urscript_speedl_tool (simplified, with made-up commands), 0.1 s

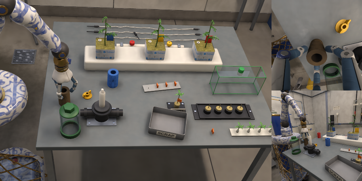R -234 1244 1173, 1 100 0, 75 0 -66, 56, tips 0 -36 146, 30 17 146, -31 18 147. Base. Camera 1326, 6 72 69, 100 -9 0

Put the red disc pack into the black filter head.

speedl(in_tool([0.010, -0.013, -0.125, 0.00, 0.00, 0.04]), a=5)
rq_move(129)
set_thumb([0.000, 0.000, 0.000])
set_index([0.000, 0.000, 0.000])
set_middle([0.000, 0.000, 0.000])
set_base([0.000, 0.000, 0.00])
